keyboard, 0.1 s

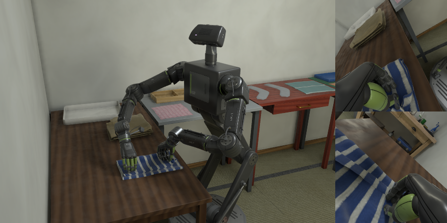R -195 881 1422, 1 100 -5, 38 -5 -92, 9, tips 15 35 124, 21 59 125, 4 59 125, -13 60 122, -28 62 109. L -5 882 1513, 1 100 1, 52 0 -85, 9, tips 15 -35 124, 21 -59 125, 4 -59 125, -13 -60 121, -28 -62 109. Base. Camera 899, 0 37 93, 100 1 0

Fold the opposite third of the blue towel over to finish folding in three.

R> s2 z10 thumb 0 -4 0 index 0 3 0 middle 0 3 0 ring 0 2 0 little -1 2 0 L> d1 s1 z11 thumb 0 3 1 index 0 -3 1 middle 0 -2 1 ring 0 -2 0 little 0 -3 0
